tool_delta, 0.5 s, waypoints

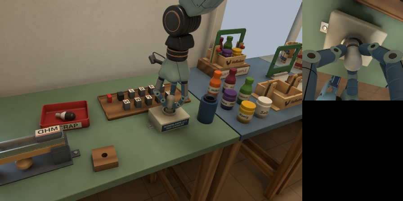R 84 371 566, 0 100 1, 96 0 28, 22, tips 0 -19 147, 17 10 147, -17 9 147. Base. Camera 453, 3 55 84, 100 -6 0

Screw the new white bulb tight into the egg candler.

R500500500500500530484t500518491i477487486m522487486 B500500500
